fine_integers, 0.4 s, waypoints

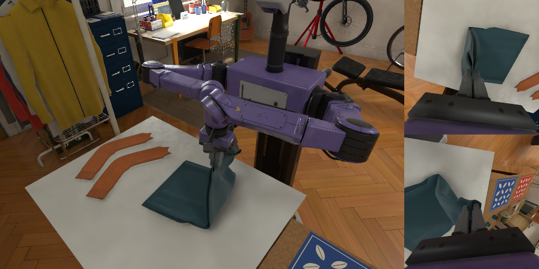R 339 20 982, 15 55 -82, -22 83 52, 11. L 448 29 1009, 1 -3 -100, 22 -98 4, 8. Base. Camera 904 400 1567, -58 -54 -60, -65 76 -5
33923,1988,98178,-2488,28057,8329,1050,44763,2888,100857,30874,3368,106,776,0,0,0

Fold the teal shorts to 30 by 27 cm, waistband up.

33281,4355,100305,-2444,28096,8482,574,44097,5742,103287,30725,3219,-62,637,-1,0,0
